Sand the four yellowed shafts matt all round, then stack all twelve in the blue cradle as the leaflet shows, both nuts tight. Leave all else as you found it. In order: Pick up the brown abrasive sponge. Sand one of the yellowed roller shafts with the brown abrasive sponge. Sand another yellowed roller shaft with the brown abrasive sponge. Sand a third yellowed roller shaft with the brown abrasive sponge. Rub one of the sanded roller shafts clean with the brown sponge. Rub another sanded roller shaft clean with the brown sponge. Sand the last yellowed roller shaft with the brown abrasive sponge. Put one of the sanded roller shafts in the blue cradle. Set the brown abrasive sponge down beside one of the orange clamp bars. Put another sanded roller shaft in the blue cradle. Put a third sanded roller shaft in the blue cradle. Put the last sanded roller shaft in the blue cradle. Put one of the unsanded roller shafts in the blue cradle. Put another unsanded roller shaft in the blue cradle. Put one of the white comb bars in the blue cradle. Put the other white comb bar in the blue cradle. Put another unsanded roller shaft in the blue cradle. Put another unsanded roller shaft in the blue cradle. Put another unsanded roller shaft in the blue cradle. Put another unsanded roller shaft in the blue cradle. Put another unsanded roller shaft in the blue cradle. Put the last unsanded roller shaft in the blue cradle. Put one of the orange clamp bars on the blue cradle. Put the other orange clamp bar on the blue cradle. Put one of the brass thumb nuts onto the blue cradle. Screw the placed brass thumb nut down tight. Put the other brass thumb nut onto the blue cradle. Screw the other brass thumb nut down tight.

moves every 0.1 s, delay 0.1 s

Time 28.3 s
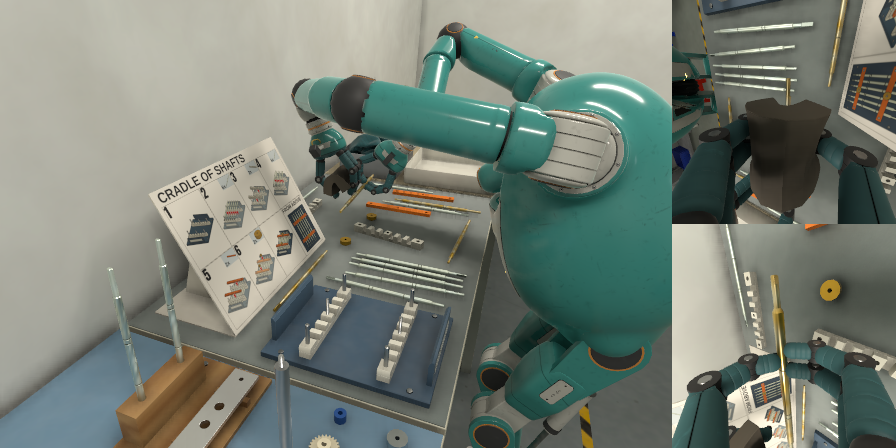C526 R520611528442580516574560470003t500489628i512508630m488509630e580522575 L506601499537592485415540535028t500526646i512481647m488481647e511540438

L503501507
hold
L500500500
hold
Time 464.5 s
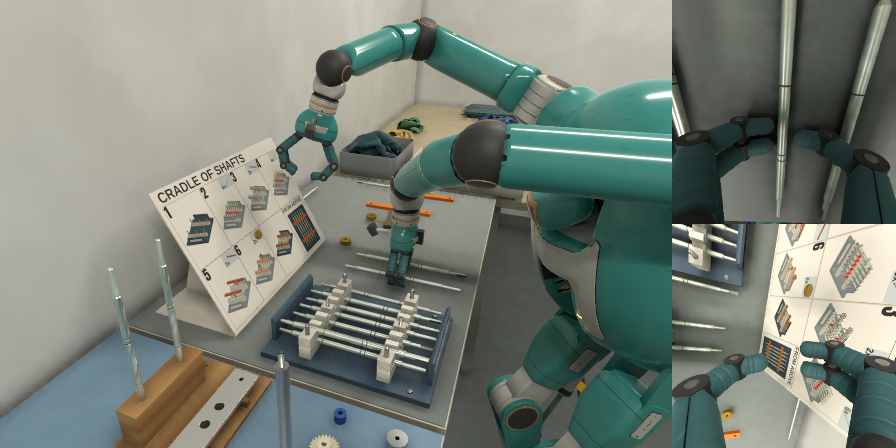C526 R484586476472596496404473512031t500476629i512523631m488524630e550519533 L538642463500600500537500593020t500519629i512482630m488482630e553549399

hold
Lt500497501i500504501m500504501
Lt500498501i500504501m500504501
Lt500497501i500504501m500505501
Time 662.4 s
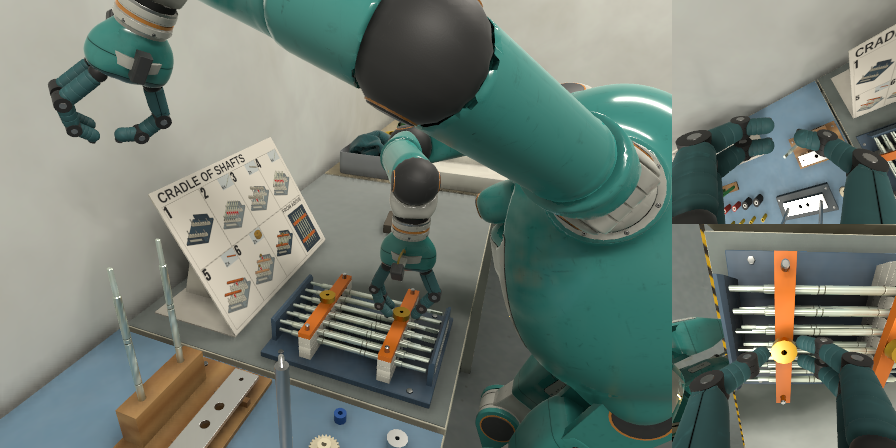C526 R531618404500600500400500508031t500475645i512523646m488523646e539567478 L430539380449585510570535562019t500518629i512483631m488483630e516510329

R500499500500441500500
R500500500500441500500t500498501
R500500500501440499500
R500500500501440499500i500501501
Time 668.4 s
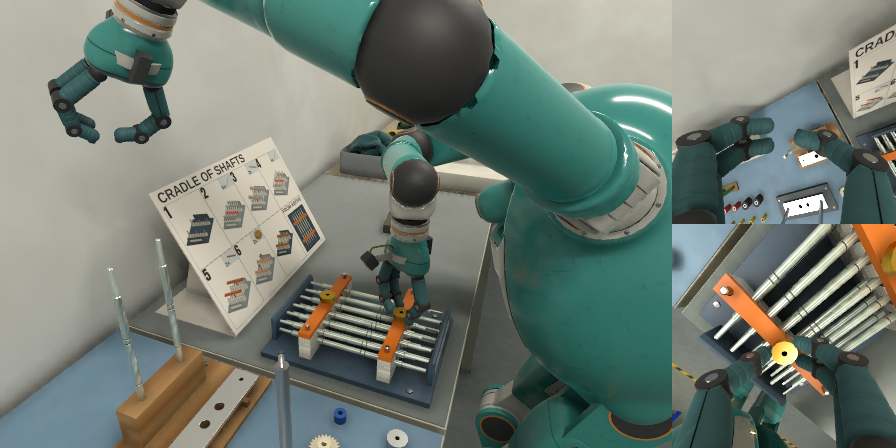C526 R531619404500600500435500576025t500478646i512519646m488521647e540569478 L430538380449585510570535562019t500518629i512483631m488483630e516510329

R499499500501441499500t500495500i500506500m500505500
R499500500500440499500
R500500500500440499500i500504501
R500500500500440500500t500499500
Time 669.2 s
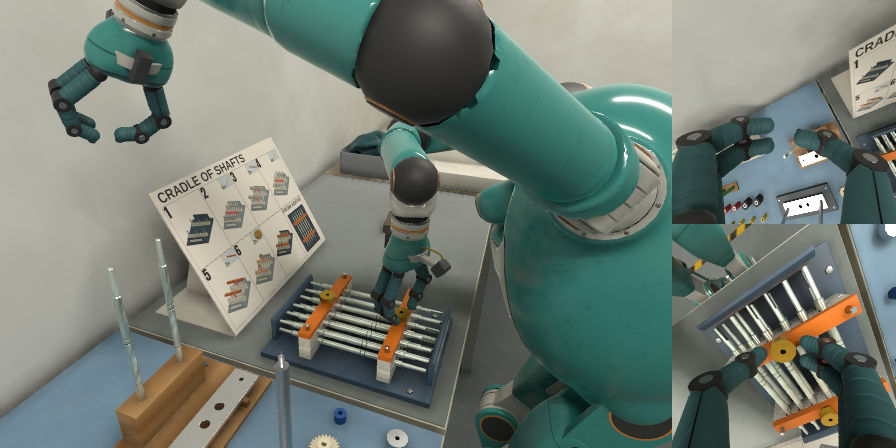C526 R531619404500600500440500420035t500473645i512525647m488525646e538562479 L430538380449585510570535562019t500518629i512483631m488483630e516510329

R499500500501440499500
R499501500501441499500
R500500500500440500500
R500499500500440500500
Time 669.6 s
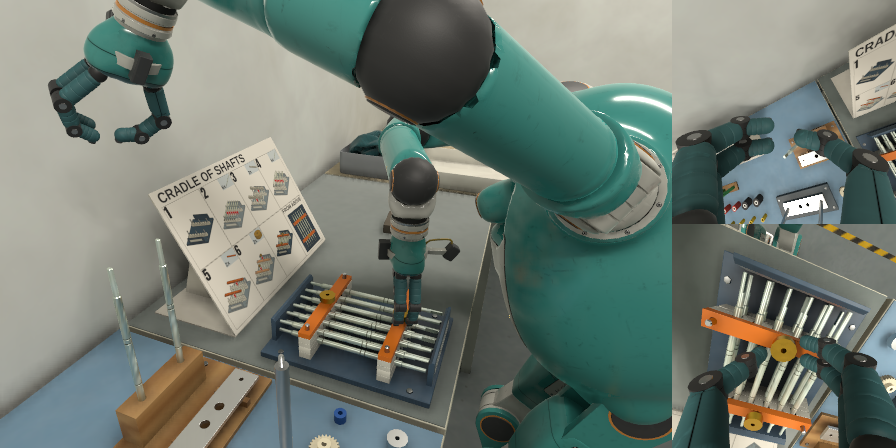C526 R531619404500600500524500403035t500473645i512525647m488525646e538559479 L430539380449585510570535562019t500518629i512483631m488483630e516510329

R500499501501440499500
R500500500501441499500
R500500500500440500500e499493500
R500500500500440500500
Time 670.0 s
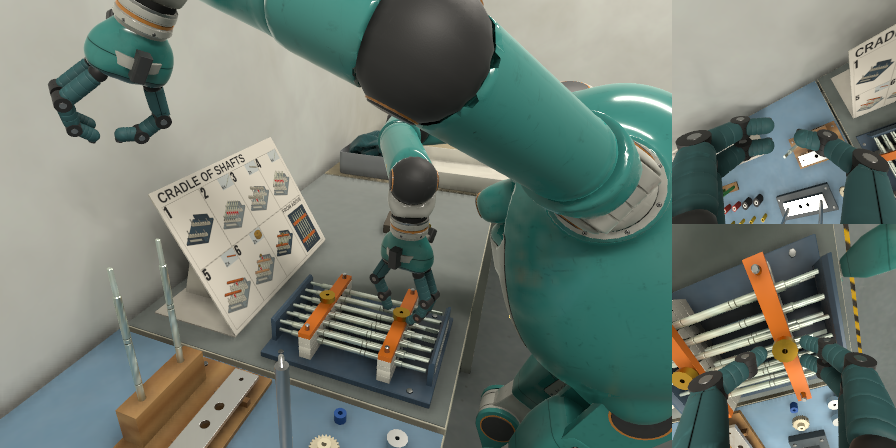C526 R531619404500600500586500448035t500473645i512525647m488525646e538558479 L430539380449585510570535562019t500518629i512483631m488483630e516510329

R500500500501440500500
R500500500501440500500
R500500500500440500500
R500500500500440499500
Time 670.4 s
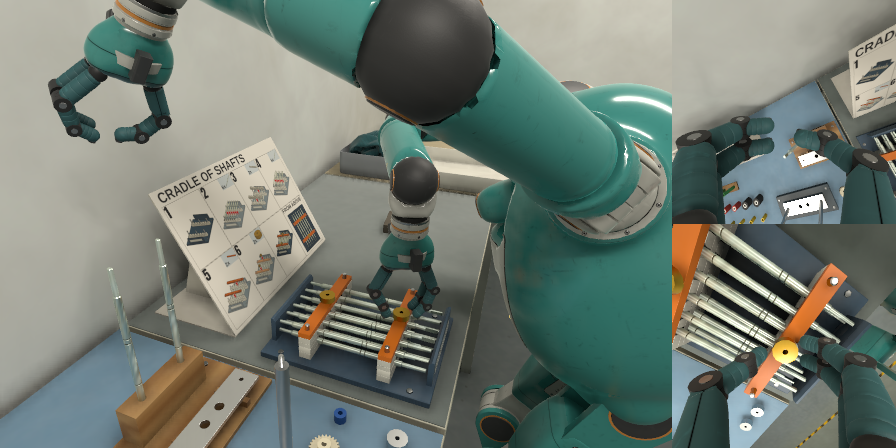C526 R531618404500600500594500535035t500473645i512525647m488525646e538555478 L430538380449585510570535562019t500518629i512483631m488483630e516510329

R500500500501440499500
R500500500501444500500
R500502500500465500500e500496500
R500503500500487500500t500504500i500496500m500496500
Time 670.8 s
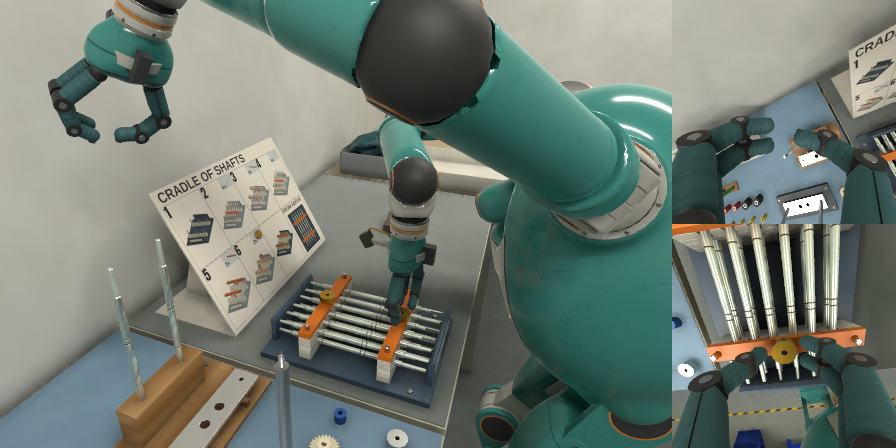C526 R531619404500600500535500594035t500473645i512525647m488525646e537554478 L430538380449585510570535562019t500518629i512483631m488483630e516510329

R499503500t500511500i500495500m500490500
Ri500495500m500494500
R500501500t500505500i500495500m500495500
R501501500500505500500t500499500i500495500m500500499
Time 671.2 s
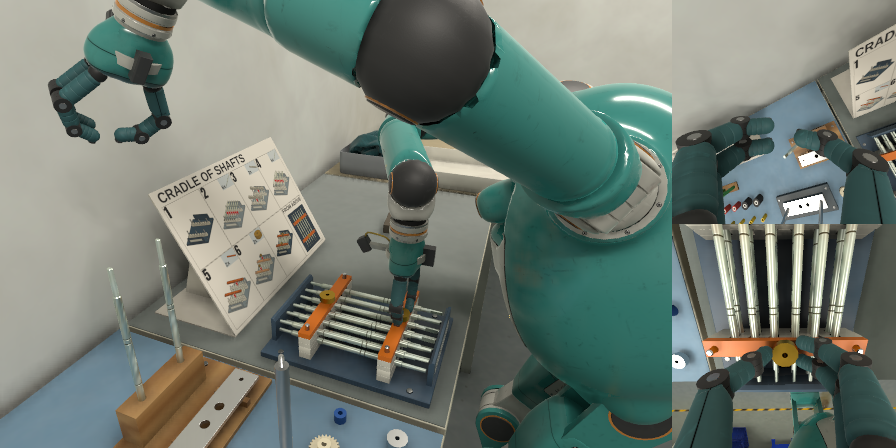C526 R531620404500600500533500594024t500480646i512520647m488520647e538554478 L430539380449585510570535562019t500518629i512483631m488483630e516510329

R501501501500525500500t500503499i500499500m500498500
R500501501499546500500t500514495i500493497m500490497
R500500500499556501500t500525489i500486494m500483494
R500500500500558501500
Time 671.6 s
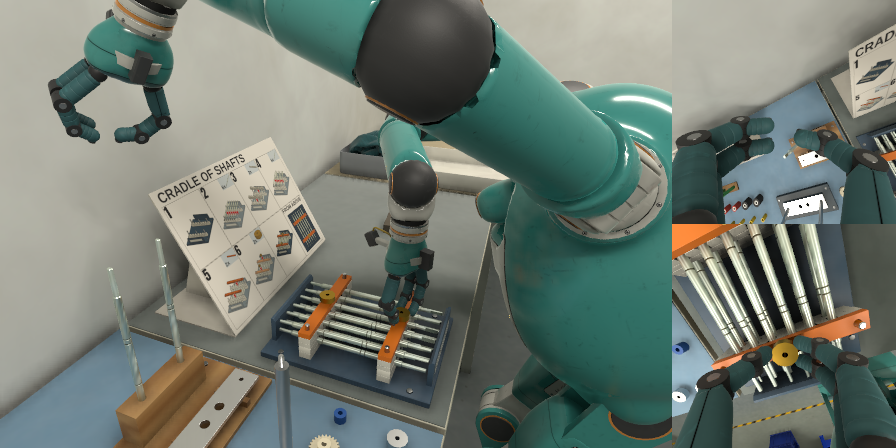C526 R531620404500600500579500561021t500480646i512518646m488519647e538556479 L430539380449585510570535562019t500518629i512483631m488483630e516510329

R500500500500558500500t500524489i500485494m500482493e500501499
R500500500499558500500t500525489i500484494m500481493
R501499500499558500500t500525488i500483493m500480492
R501499499499559500500
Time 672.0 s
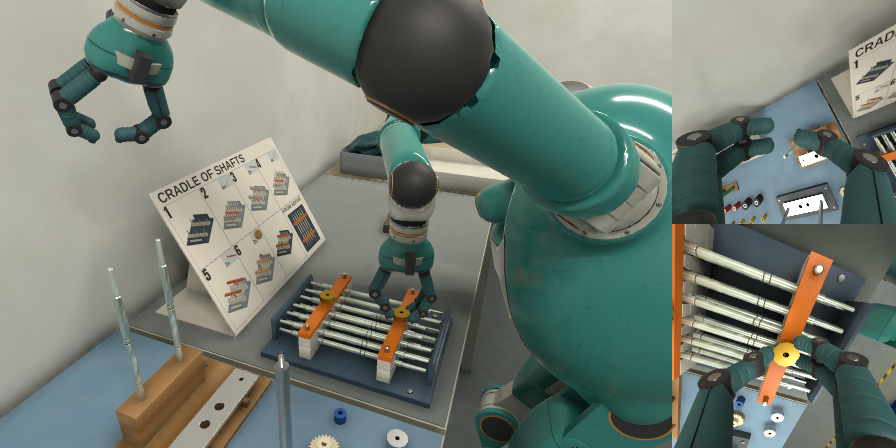C526 R531620404500600500598500479020t500481645i512518646m488519646e538558479 L430538380449585510570535562019t500518629i512483631m488483630e516510329

R500500499500558500500m500481493
R500500499500558501500t500524489i500484494e500502499
R500499499500558501500
R500499498499558500500
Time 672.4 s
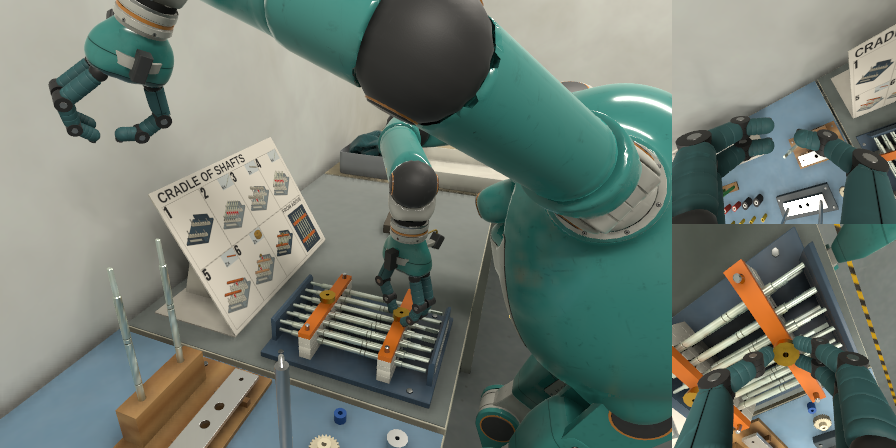C526 R532620404500600500547500412020t500481645i512518646m488519646e538559479 L430538380449585510570535562019t500518629i512483631m488483630e516510329

R499500498499559500500
R499500498500559501500
R499499498500558501500e500503499
R498499499499554501500
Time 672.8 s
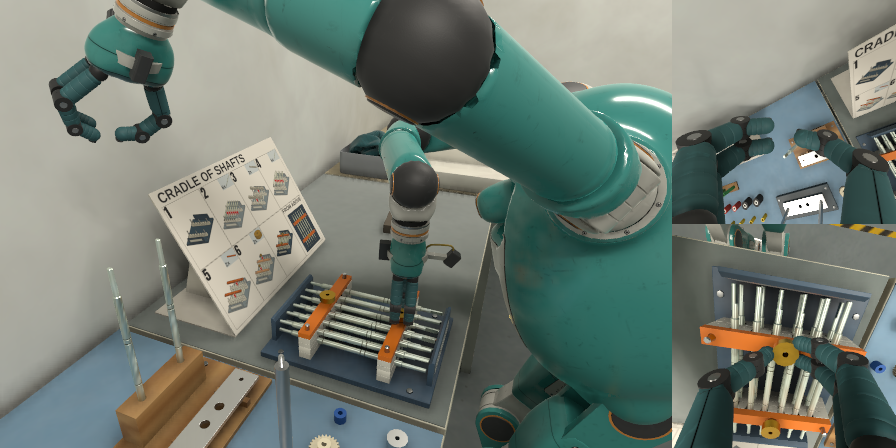C526 R532620404500600500463501407020t500481645i512517646m488518646e538562479 L430538380449585510570535562019t500518629i512483631m488483630e516510329

R498500499499534501500
R498500499500513500500
Rt500524489i500485494m500483493
hold
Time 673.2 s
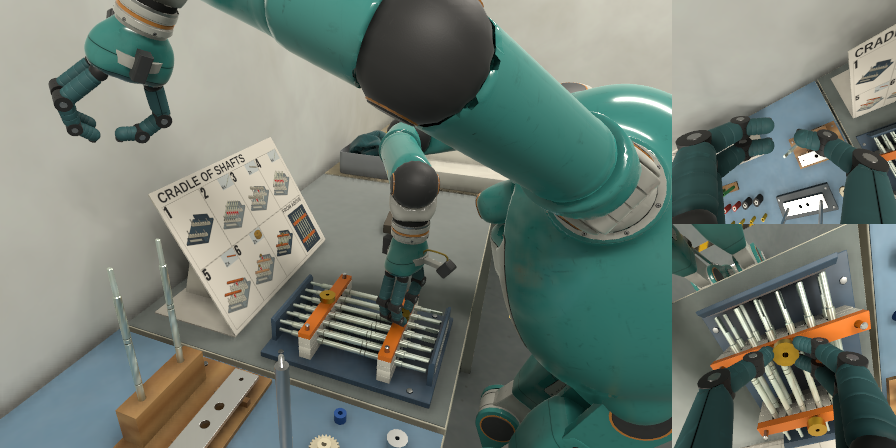C526 R532620404501600500436501423020t500481645i512517646m488518646e538563479 L430538380449585510570535562019t500518629i512483631m488483630e516510329

R498499499500504501500
R498499499500524501500
R498500499499545501500
R498500499499556501500
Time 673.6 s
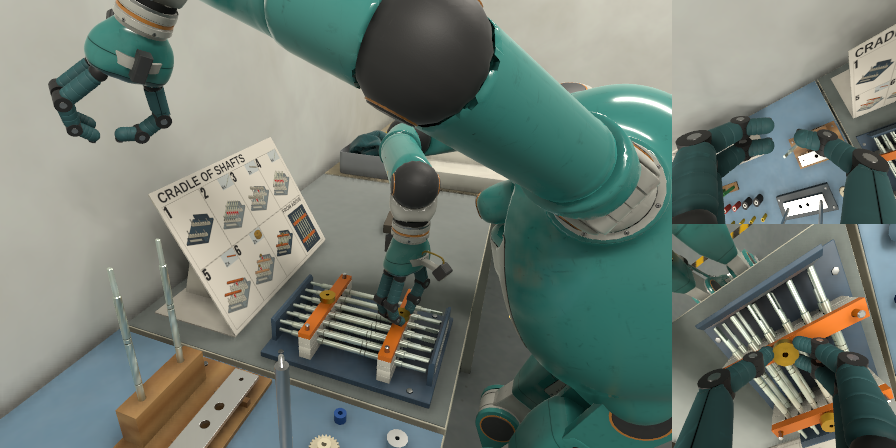C526 R532620404500600500420501441020t500481645i512517646m488518646e538564478 L430538380449585510570535562019t500518629i512483631m488483630e516510329

R498499500500554501500e502505499
R498500500500534500500
R498500500500513500500
hold
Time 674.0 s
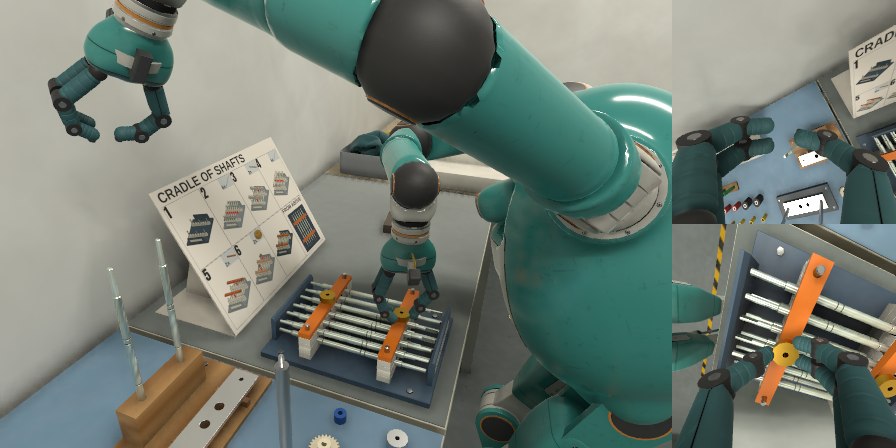C526 R532620404501600500400501499020t500481645i512517646m488519646e539567478 L430538380449585510570535562019t500518629i512483631m488483630e516510329

hold
R498500501500523501500
R498500501500548501500
R498500501500558501500
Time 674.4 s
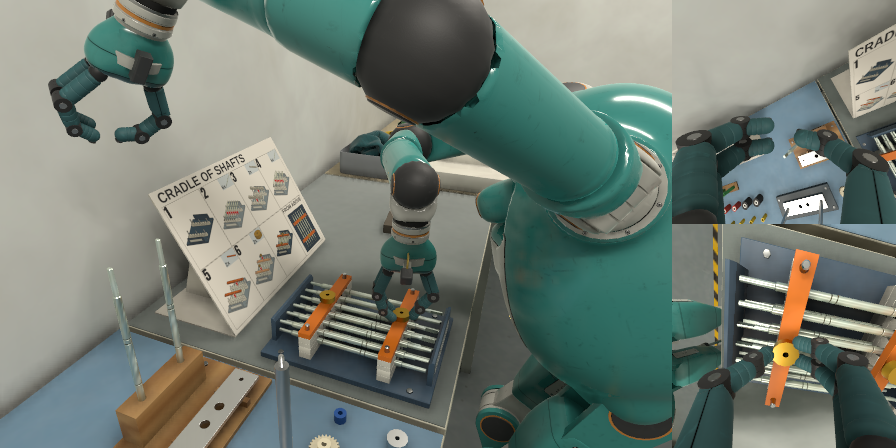C526 R532620404500600500406500533020t500481645i512517646m488519646e540569478 L430538380449585510570535562019t500518629i512483631m488483630e516510329

R498500501500554501500e501507499
R499500501500534500500
R499500501500513500500
hold
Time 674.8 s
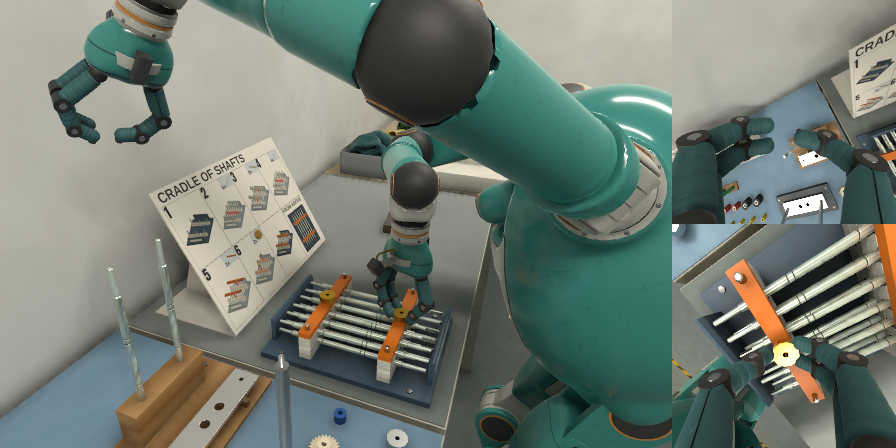C526 R532620403500600500435501576020t500481645i512517646m488519646e540571478 L430539380449585510570535562019t500518629i512483631m488483630e516510329

hold
R499500501501513500500
R499500501500526500500
R500500501500530501500
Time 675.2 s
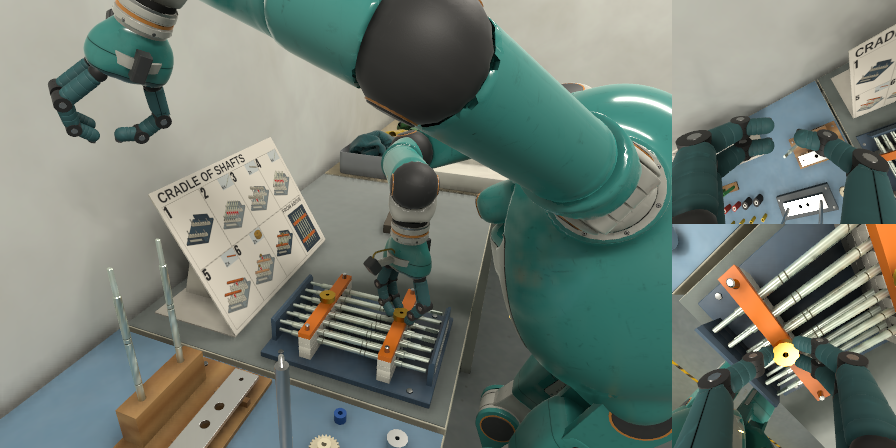C526 R531620403500600500451500587020t500481645i512517646m488519646e541573477 L430538380449585510570535562019t500518629i512483631m488483630e516510329

R500500502500528501500
R500500501500518500500t500522490i500486495m500484494
Rt500524489i500485494m500482493
hold
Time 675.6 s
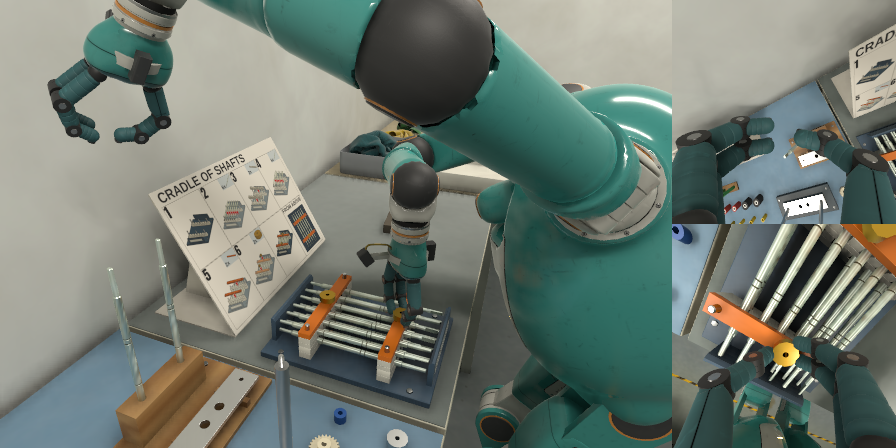C526 R531620403500600500476500597020t500481645i512517646m488519646e541575477 L430539380449585510570535562019t500518629i512483631m488483630e516510329

hold
R500499501t500513495i500492497m500491497
R500498501501497500500t500499500i500499500m500499500
R500497501501484500500t500498500i500501500m500501500
R501495501500469500500t500498500i500503500m500503500
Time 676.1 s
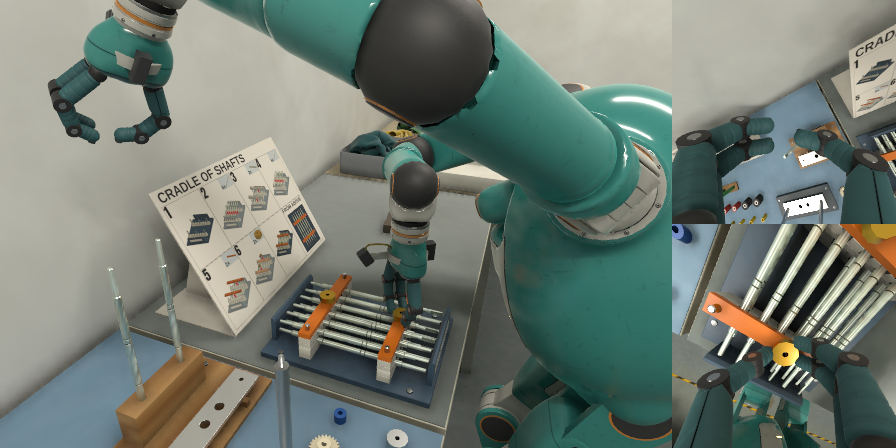C526 R531620404500600500467500594023t500479646i512518646m488519647e541574477 L430539380449585510570535562019t500518629i512483631m488483630e516510329

R501496500500455499500t500498500i500504500m500504500e496486503
R500499500500445499500t500495500i500506500m500506500
R499500500500442500500i500505500
R500500500500441500500
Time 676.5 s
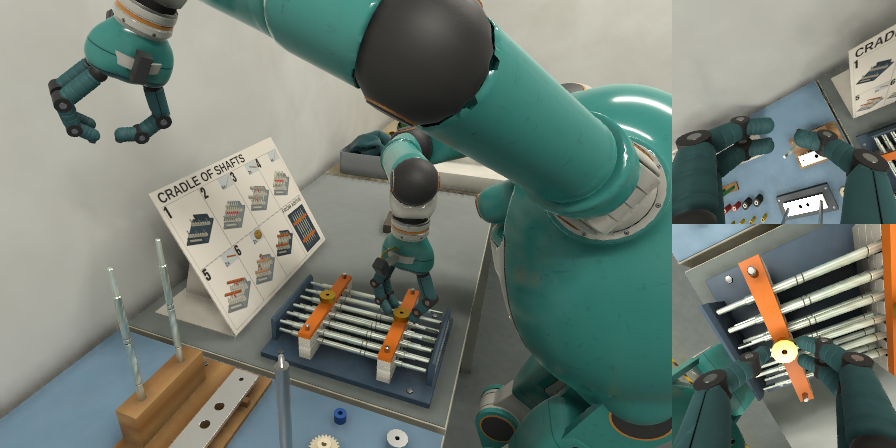C526 R531619404500600500411500545033t500474646i512524646m488524647e539569478 L430539380449585510570535562019t500518629i512483631m488483630e516510329

R500499500501440500500
R500500500501440499500
R500500500500440499500
R499500500500441499500
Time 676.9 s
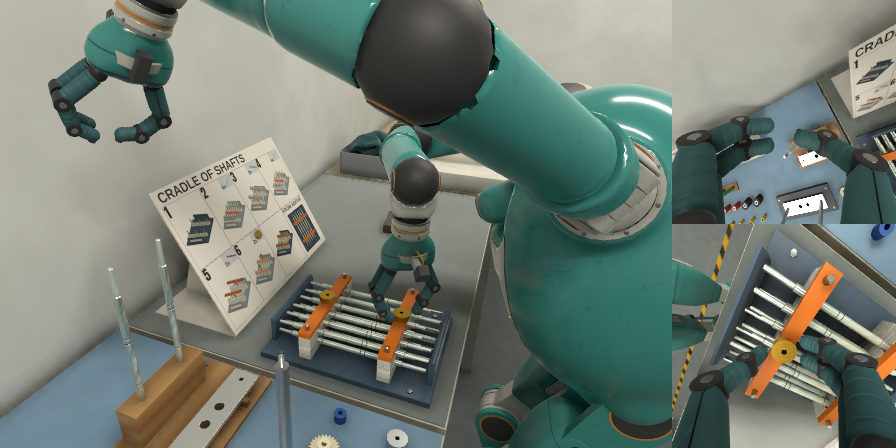C526 R532619404500600500409500459035t500473646i512525646m488526647e539565478 L430538380449585510570535562019t500518629i512483631m488483630e516510329

R500500501500441500500e498489501
R500500500500440500500
R500499500501440500500
R500499500501440500500
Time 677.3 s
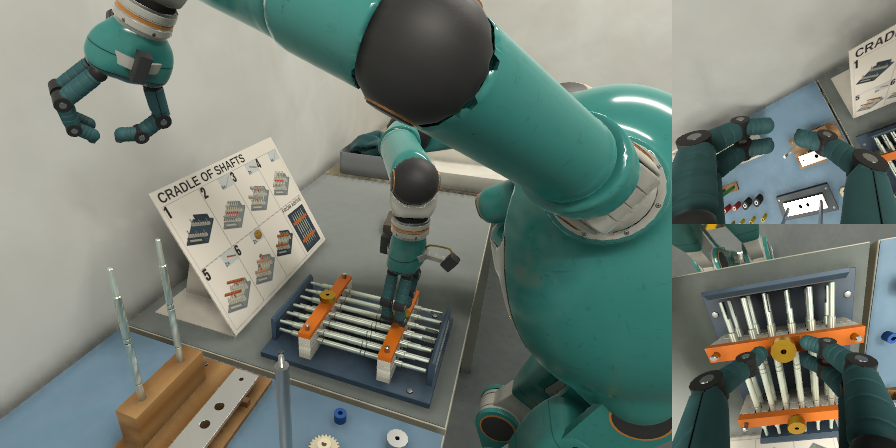C526 R532619404500600500475500403036t500473646i512525646m488526647e538561478 L430538380449585510570535562019t500518629i512483631m488483630e516510329

R500500500500441499500
R499501500500445499500
R499502500500465500500
R500503500t500505499i500497500m500496500
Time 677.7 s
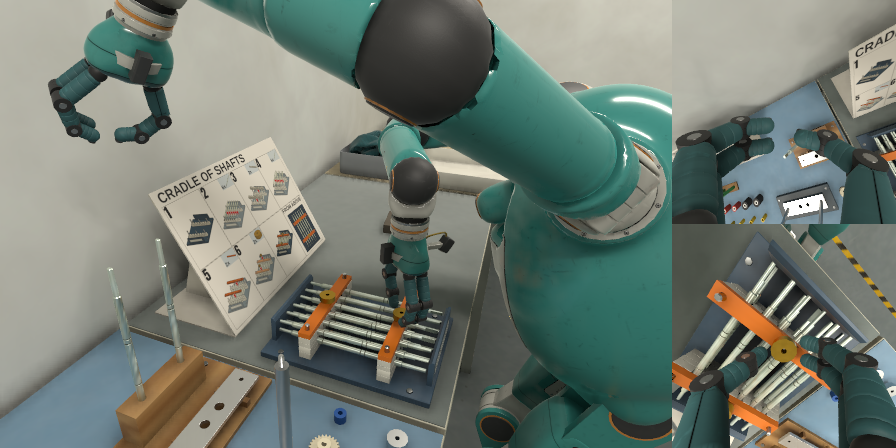C526 R531619404500600500544500410036t500473646i512525646m488526647e538560479 L430538380449585510570535562019t500518629i512483631m488483630e516510329

R501503500500498500500t500506499i500490500m500490500
R500502500t500506500m500490500
R500501500t500505500i500496500m500495500
R500501500500503500500t500501500m500499500
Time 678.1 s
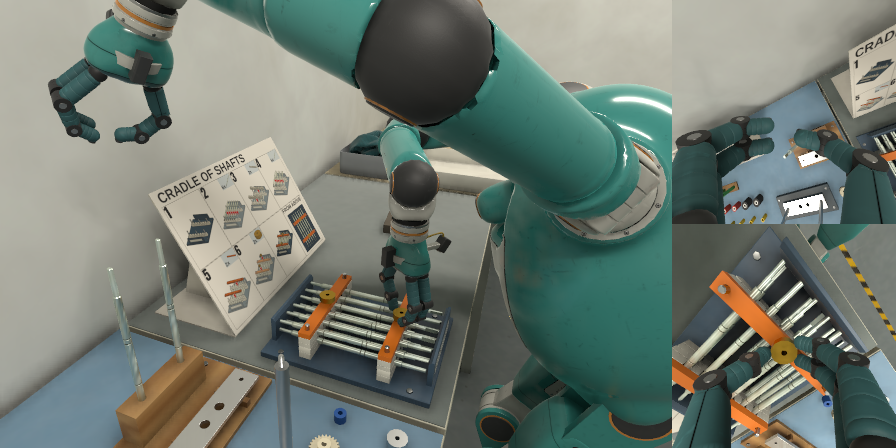C526 R531620404500600500548500412023t500478646i512519647m488518647e538560479 L430538380449585510570535562019t500518629i512483631m488483630e516510329

R500501500500519500500t500512496i500492497m500492497
R500501500500537500500t500523490i500482493m500483493e500501499
R500500500500545500500t500526487i500480492m500480491
R500500500500544500500t500519492i500486495m500486495
